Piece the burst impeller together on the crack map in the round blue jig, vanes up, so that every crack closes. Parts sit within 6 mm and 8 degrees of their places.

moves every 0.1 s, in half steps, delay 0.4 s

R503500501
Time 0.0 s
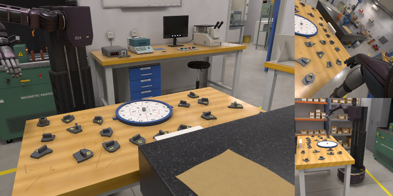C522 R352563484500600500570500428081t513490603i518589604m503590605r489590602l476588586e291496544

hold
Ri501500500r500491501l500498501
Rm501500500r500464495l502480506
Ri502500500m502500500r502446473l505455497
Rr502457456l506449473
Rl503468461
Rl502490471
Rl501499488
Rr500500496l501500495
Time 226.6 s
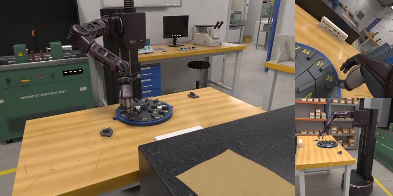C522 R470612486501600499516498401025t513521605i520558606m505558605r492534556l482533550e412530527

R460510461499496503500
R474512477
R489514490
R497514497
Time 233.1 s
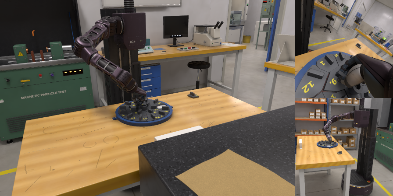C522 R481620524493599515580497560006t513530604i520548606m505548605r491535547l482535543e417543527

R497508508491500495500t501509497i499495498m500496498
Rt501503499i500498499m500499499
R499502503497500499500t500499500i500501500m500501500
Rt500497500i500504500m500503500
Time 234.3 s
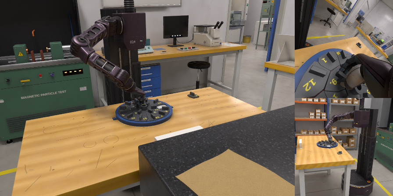C522 R480622525499600504580499560016t512525604i520554605m505554605r491536548l482535543e412543529

Rl500500501
Rr500500502l500500501
R502490504
R502474504
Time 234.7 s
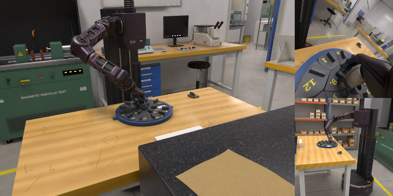C522 R480622525499600504580499560017t512525604i520554605m505554605r492534554l482533548e412543529

R510460507l501500501
R521452512500502500500
R542462524t500496500i500504500m500504500
R567478535500504500500e539486484
R590494546498506501500e561494480
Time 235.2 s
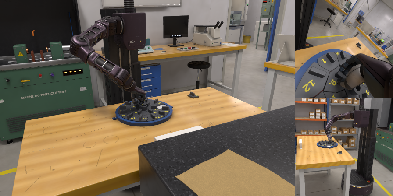C522 R480620525499600504580499560017t512525604i520554605m505554605r492534555l482533549e412542529

R608500556498508501500e581500480
R617500562497508499500e598504483
R623500564497506499500e613500487
R623500564497506499500e616496494
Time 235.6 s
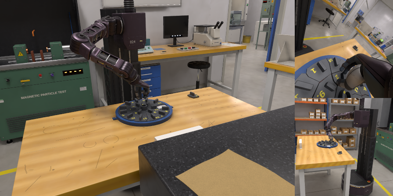C522 R490613530499600504581499558023t512521604i520557605m505557605r492534556l482533550e418538526

R621502565497508499500e621498504
R621500565497508499500e621500514
R621500565497508499500e626500525
R623500564497508499500e622502536
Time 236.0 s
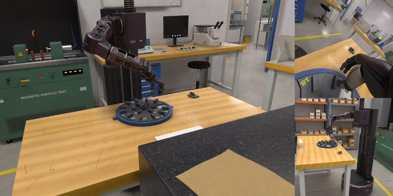C522 R512613542499600502584500554025t512521604i520558605m505558605r492534556l482533550e440539523

R621502565497508499500e619506546
R615504561497508499500e609512553
R600506555497506499500e594514556
R578510541497506499500
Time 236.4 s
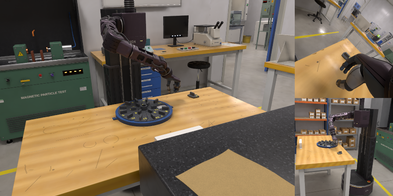C522 R536613554499600501587501550025t512521604i520558605m505558605r492534556l482533550e464539528

R555512528
R533516518
R516516510
R506516504e502522510
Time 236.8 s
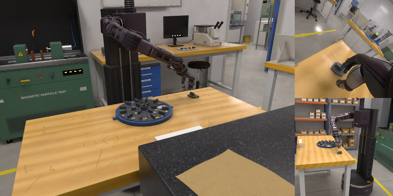C522 R557614565498600500589502546025t512521604i520558605m505558605r492534556l482533550e482541538

R503512501e494524505
R498510501e495520503
R498504501e498508501
Re500502500
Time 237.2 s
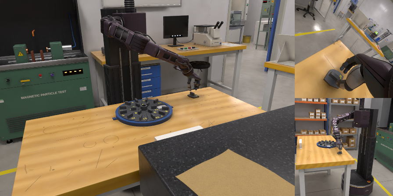C522 R564618568499600499589502545025t512521604i520558605m505558605r492534556l482533550e486545542

hold
hold
R496508502t501500500
R493516503501500497500t501505499i499497499m500498499r500500499l500500499
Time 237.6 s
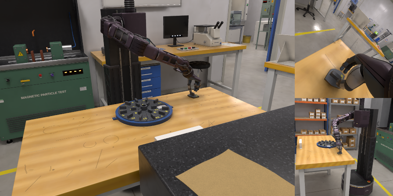C522 R564619568499600499589501545025t512521604i520558605m505558605r492534556l482533550e485547543

R493524503t500505500i500495500m500496500r500499500l500499500
R496524502r500499500
R498520501t500502501i500496501m500496501r500500501
R501512502t500503500i500495500m500496500r500501500
Rt500504500i500494500m500495500
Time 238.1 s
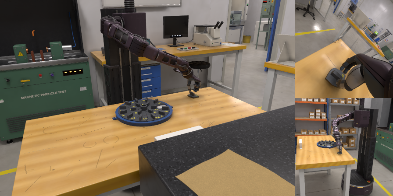C522 R563621568500600500589500545021t513523604i520557605m505557605r492534555l482533550e484549543

Rt500505500i500493500m500495500
Rt500504500i500494500m500495500
Rt500499500i499499499m500495500
Rt501505498i499497498m500498498l500501500
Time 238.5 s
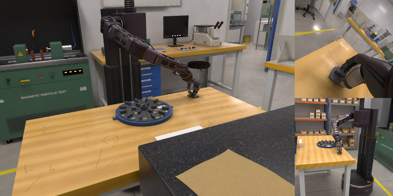C522 R563625568500600500589500545012t513527604i520551606m505552605r492534556l482532550e484552544

Rt501511497i499495498m500498498r500500498l500501499
Rt502515495i499494498m500497497l501500498
R501494502500502500500m500496498r500500497l501500498
R501482502500508500500i498493498m500494498l501500498
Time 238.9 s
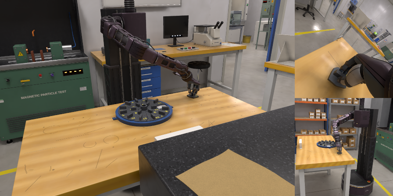C522 R563625568500600500589500545008t512527605i520547606m505548606r492534555l482532550e485552544

R495466498500518500500t501512496r500500498l500500498
R484452490502530499500i498492497r500500498l500500498
R469446477502542499500
R455444464503554497500m499494497r500500498l500500498
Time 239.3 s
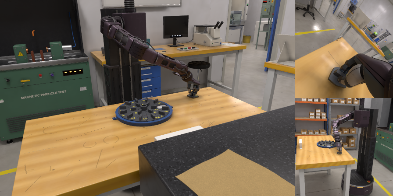C522 R563624568500600500589500545006t513530604i520547606m505549605r492534553l483533548e484552544

R439452449505564496500
R427468437506570493500r500500498l500501498
R418482428505572491500
R415492427502572490500
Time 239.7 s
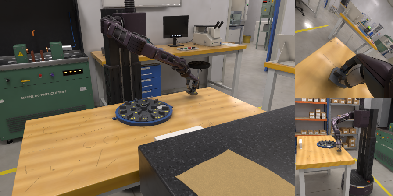C522 R559615565500600500597500524005t512530604i520547606m506549606r492534551l482533546e478543536

R416496429502572490500i499493498r500501499l500501499
R415498431500572491500e412532497
R415500431500572491500e421526501
R414500430498572492500e429520504
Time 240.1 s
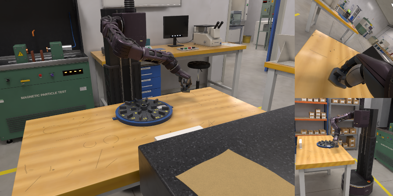C522 R545609552506600502597494478005t512530604i520547606m505548605r492534549l482534544e457550529

R421500433498570492500t502512496r499501499e442520507
R432500443497562493500e455516508
R447504456497550495500e470514507
R464508470497536497500e487502501
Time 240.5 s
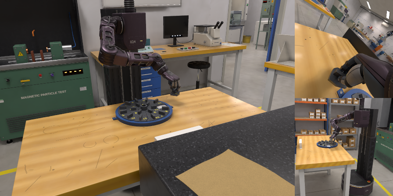C522 R530609540512599499579489440005t512530604i520547606m505548605r492535548l482535543e444555529

R478512481497524499500e500492496
R490514492498514501500e505492496
R495516498500506500500
R498514501
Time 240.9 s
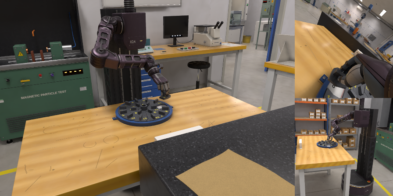C522 R516609528516598492547485413005t513530604i521547606m505548605r491535547l482535543e434558530

R501508502
hold
R502500504
hold
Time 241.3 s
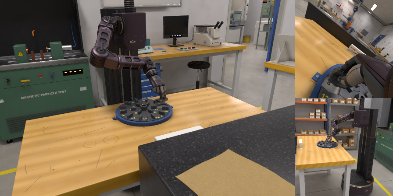C522 R513612525516598489536484408005t513530604i521547606m505548605r491535547l482535543e434558530

hold
R497502503496506491500
R495506504494510483500
R496512506495510485500
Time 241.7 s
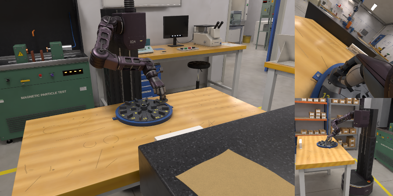C522 R513613525516598489536484408005t513530604i521547606m505548605r491535547l482535543e434558530

R500518504
R501522502
R501522502
R501516502
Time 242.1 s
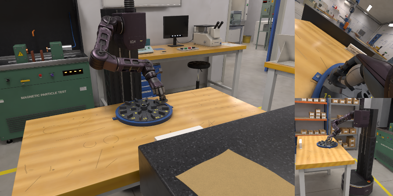C522 R512614525523596486530479407005t513530604i521547606m505548605r491536547l482535543e433561532

R501512502
R497506503
R494502507
R498500505503500505500
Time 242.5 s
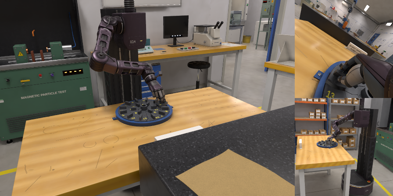C522 R513618525523596485530479407005t513530604i521547606m505548605r491536547l482535543e433563533

R503502501508500512500e515486491
R508504498511500519500
R508506498512500521500
R508508498511500519500
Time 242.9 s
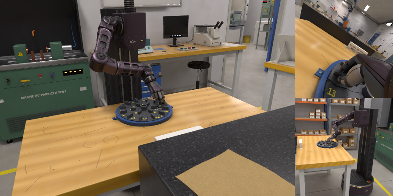C522 R512619526523596485530479407005t513530604i521547606m505548605r491536547l482535543e432564533

R507508497509500514500t501509497i499494498m500496498
Rt500503499i500498499m500498499
Rt500499500i500501500m500501500
Rt500497500i500504500m500503500
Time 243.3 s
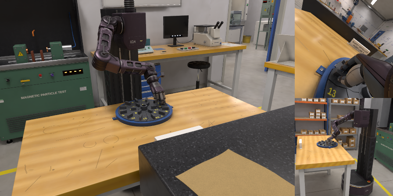C522 R513621525512599492532489406005t513530604i521547606m505548605r491536547l482535543e437561532

Rt500495500i500505500m500505500
Rt500495500i499508500m500505500r500500501l500500501
Rt500498500i499505500m500503500r500499505l500498505
Ri499502499r500500504l500499504
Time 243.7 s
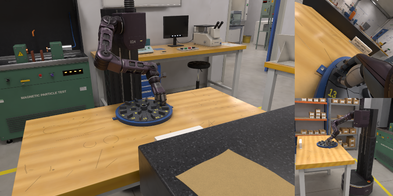C522 R513622525507600495532493405008t512528605i521548606m505549605r491536547l482535543e439561531

Rr500499502l500499502
Rr500500502l501500501
Rl501500501
Rr500500503
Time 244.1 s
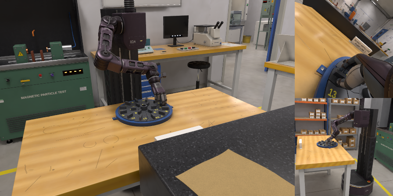C522 R513622525507600495532493405018t512524604i520555606m505554605r491535551l481533547e439561531

Rl500500501
Rl500500501
R501492502r500500501l500500501
R501476502l500500501e505476487
R502458510501498502500r500499501e520438471
R503446521501494502500e533408462
R501442541502490504500t500488500i500512500m500512500l501500501e546392466
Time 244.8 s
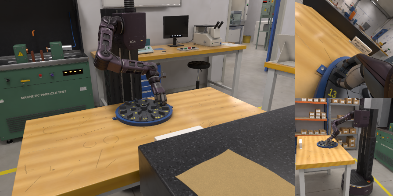C522 R513622525507600495532493405018t512524604i520554605m505554605r491534554l482533549e439561531

R498444563503484505500t500481500i500519500m500519500e554388475
R497450583503480507500m500517500e569392488
R495458599502474510500i500509500e584396501
R494470602502474510500e591416515
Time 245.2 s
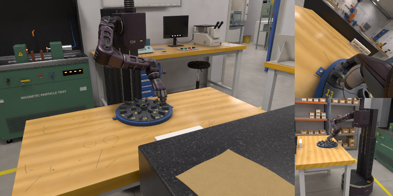C522 R513614527507600496534494406018t512524604i520555605m505555605r491534556l482533549e444546525

R495484595502476508500e587440521
R498496576503480507500e572462526
R498500554503484505500e552476522
R500500533502490504500e531488514
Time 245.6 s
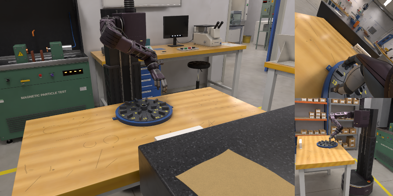C522 R513605541504600498546496411054t512506605i520573605m505573605r491533556l482533550e455531524

R500498520501494502500e514496507
Re506500504
R500500504
hold
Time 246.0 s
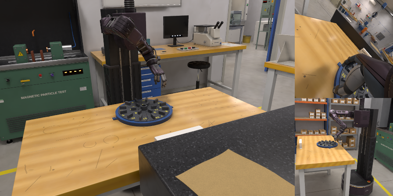C522 R512604556499600499558500419056t512505604i520573605m505573605r491533556l482533550e470521529

hold
hold
hold
hold
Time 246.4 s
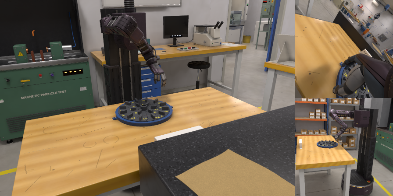C522 R512604558499600499560500420056t512505604i520573605m505573605r491533556l482533550e471521529

hold
hold
hold
hold
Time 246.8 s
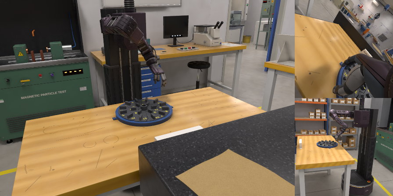C522 R511604558499600499560500420056t512505604i520573605m505573605r491533556l482533550e471521529

hold
hold
hold
hold
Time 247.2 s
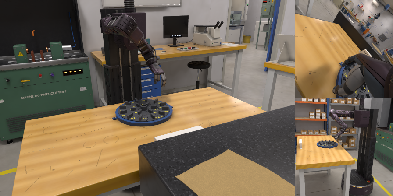C522 R511604558499600499560500420056t512505604i520573605m505573605r491533556l482533550e471521529

done
